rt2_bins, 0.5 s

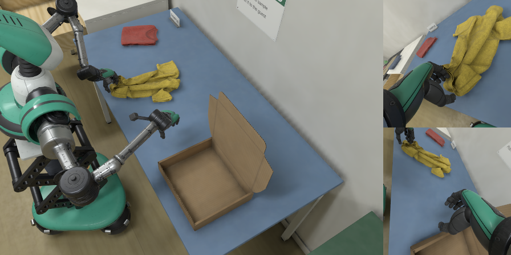R 439 -332 159, -1 0 -100, 64 76 0, 50, tips 15 15 124, 21 79 125, 4 80 125, -12 80 122, -28 82 109. L 369 132 40, 6 5 -100, -82 -56 -8, 46, tips 15 -16 125, 21 -77 126, 4 -77 126, -13 -77 122, -27 -80 109. Base. Camera 133 -1047 1194, 31 52 -80, 86 -50 1

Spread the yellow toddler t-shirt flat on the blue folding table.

0 130 134 129 128 128 127 145 129 135 127 128 123 128 128 126 128 128 124 128 128 124 128 131 130 142 128 128 121 167 129 118 126 128 134 127 128 131 127 128 133 128 128 133 128 128 128 128
